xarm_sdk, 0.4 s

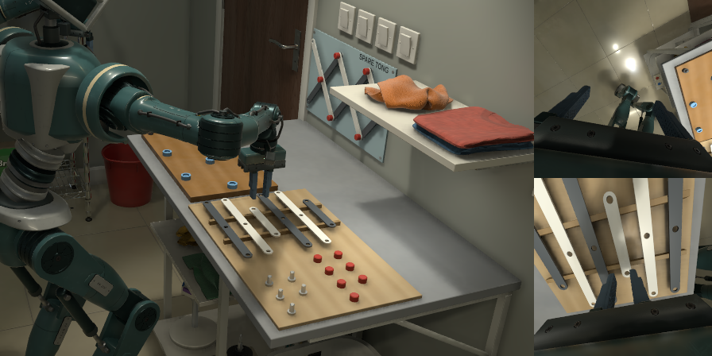R 328 -427 79, 0 0 -100, -91 42 0, 24. L 331 358 253, 0 0 -100, 42 -91 0, 110. Base. Camera -916 -1443 862, 71 57 -42, 65 -76 7
right.set_servo_cartesian([328.4, -426.8, 79.0, 180.0, 0.2, -114.7])
right.set_gripper_position(189)
left.set_servo_cartesian([330.5, 358.3, 252.9, 180.0, -0.1, 25.1])
left.set_gripper_position(850)
base.move(0.0, 0.0, 0.0)

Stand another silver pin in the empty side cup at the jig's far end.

right.set_servo_cartesian([262.6, -502.0, 79.3, 179.9, 0.2, -114.7])
left.set_servo_cartesian([330.6, 358.3, 253.0, 180.0, -0.1, 25.0])
